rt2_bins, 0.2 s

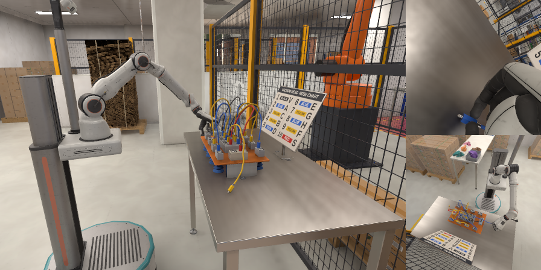R 741 58 891, -14 -33 -93, 92 -39 0, 0, tips 24 50 155, 26 78 157, 9 62 93, -14 58 83, -30 58 75. Base. Camera 205 -1385 1368, 31 91 -28, 95 -32 -1

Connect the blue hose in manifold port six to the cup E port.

0 128 129 133 128 128 128 255 128 129 128 128 127 128 128 129 129 127 129 128 128 127 129 128 128 128
